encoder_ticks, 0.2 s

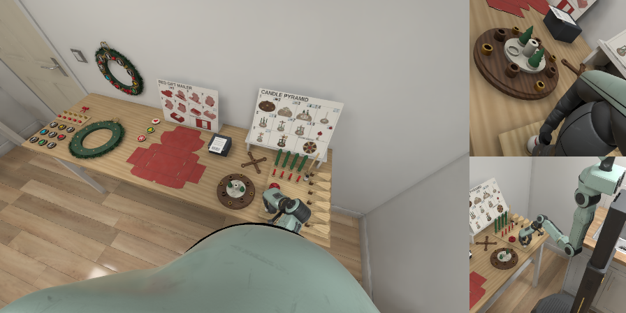R joints 21 -6 104 32 -80 -61, 479 -30 55, 0 0 -100, 77 64 0, 5, tips 20 36 148, 22 68 150, 8 52 87, -14 49 77. Torso joints 784. Base. Camera 100 22 936, 57 18 -80, 30 -95 0
2288,1983,3237,2411,1134,1355,5,20,36,148,22,68,150,8,52,87,-14,49,77,784,0,0,2048

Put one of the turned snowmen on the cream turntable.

2288,1984,3259,2409,1115,1367,0,21,46,145,23,59,147,8,52,83,-14,49,75,784,0,0,2048
